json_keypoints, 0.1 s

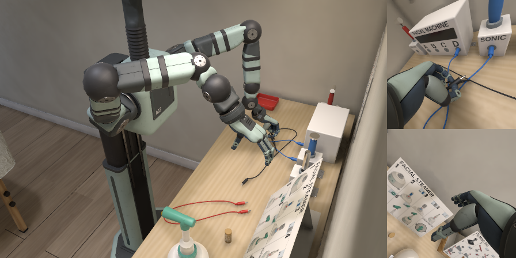R 530 -188 451, 0 0 -100, 100 0 0, 81, tips 13 -10 103, 18 89 104, 3 90 105, -11 90 102. L 442 355 67, 20 -31 -93, -65 -75 11, 1, tips 15 -28 91, 15 -46 92, 6 -37 53, -8 -35 47. Base. Camera 745 -863 1073, -39 69 -61, 88 47 -4
{"right": {"points": [529.8, -187.6, 571.4, 479.2, -187.7, 451.5, 579.8, -187.7, 451.3], "thumb": [12.5, -10.3, 103.3], "index": [17.8, 89.0, 104.3], "middle": [3.3, 89.6, 105.3], "ring": [-10.5, 89.9, 102.2]}, "left": {"points": [418.0, 391.6, 178.5, 435.2, 347.0, 68.0, 449.2, 363.1, 65.7], "thumb": [15.0, -27.9, 90.5], "index": [15.4, -46.5, 92.2], "middle": [5.8, -37.4, 52.8], "ring": [-8.1, -35.2, 47.1]}, "base": [0.0, 0.0, 0.000]}

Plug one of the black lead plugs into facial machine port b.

{"right": {"points": [530.0, -187.6, 571.3, 479.5, -187.7, 451.4, 580.1, -187.7, 451.2]}, "left": {"points": [428.2, 441.4, 180.9, 453.4, 401.3, 70.2, 462.5, 419.1, 67.7], "thumb": [17.0, -47.9, 78.0], "index": [19.9, -28.0, 77.7], "middle": [5.7, -36.9, 53.4], "ring": [-8.6, -35.8, 46.5]}, "base": [0.1, 0.0, 0.000]}
